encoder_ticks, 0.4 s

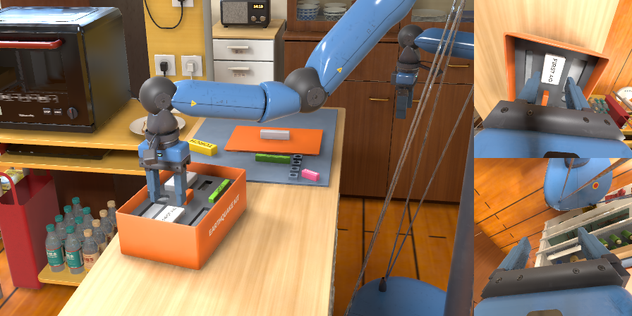R joints 1 -50 144 0 -94 -1, 145 -217 81, 0 0 -100, 0 100 0, 94. L joints 45 38 64 0 -103 -130, 482 623 128, 0 0 -100, 100 10 0, 50. Torso joints 754. Base. Camera -122 1528 707, 40 -82 -42, -90 -42 -3
2057,1477,3691,2045,976,2039,94,2564,2486,2779,2046,877,571,50,754,0,0,2048

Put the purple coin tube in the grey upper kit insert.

2059,1477,3691,2045,976,2037,94,2460,2444,2868,2046,831,911,50,754,0,0,2048
